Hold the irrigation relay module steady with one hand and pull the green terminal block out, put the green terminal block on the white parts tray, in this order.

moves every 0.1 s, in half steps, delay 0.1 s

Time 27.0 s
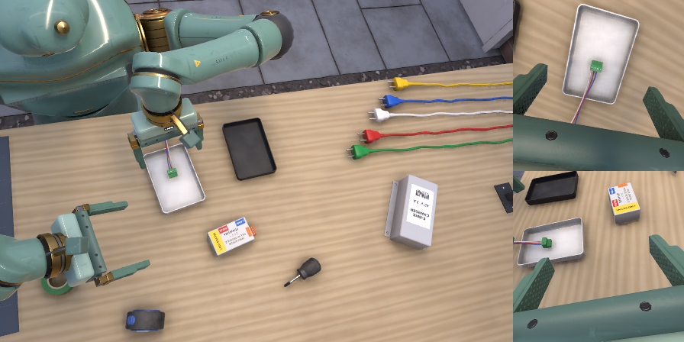C567 R475686288577553535542500409109e366670294 L487689330509598481409500458110e535656386

hold
hold
hold
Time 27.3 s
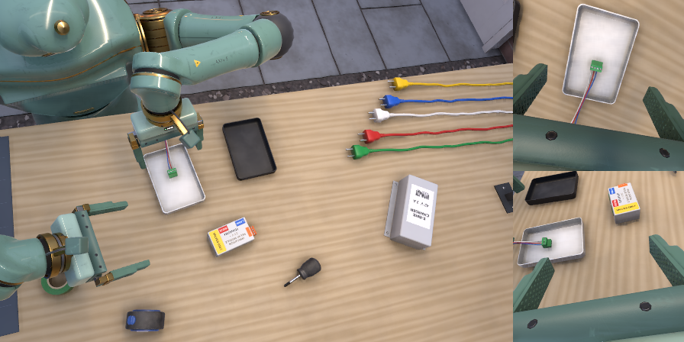C567 R475686288577553535542500409109e366670294 L487689330509598481409500458110e535656386

done
